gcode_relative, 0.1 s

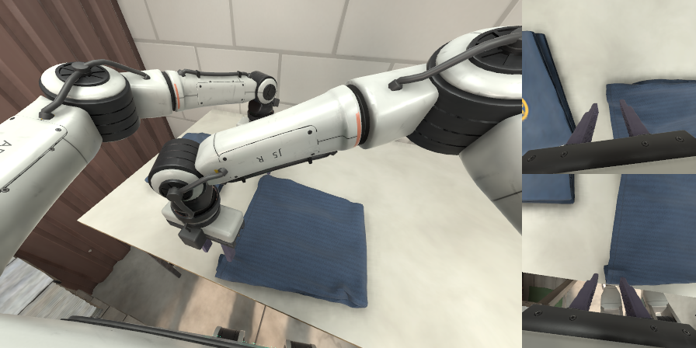R 289 129 91, 0 0 -100, -20 -98 0, 50. L 576 73 90, -1 0 -100, -20 -98 0, 51. Base. Head 8 46. Camera 150 11 501, 69 10 -72, 14 -99 0

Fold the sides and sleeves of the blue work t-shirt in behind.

T1 G91 G1 X-0.5 Y1.3 Z-9.8
T2 G91 G1 X0.9 Y0.1 Z-11.1
